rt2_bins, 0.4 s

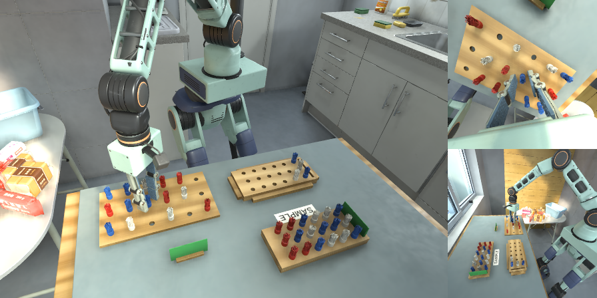R 373 -441 53, 0 0 -100, 50 -86 0, 30. Base. Camera 828 -549 563, -63 46 -63, 56 83 4

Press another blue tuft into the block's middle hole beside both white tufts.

0 128 128 127 126 128 128 255 128 128 128
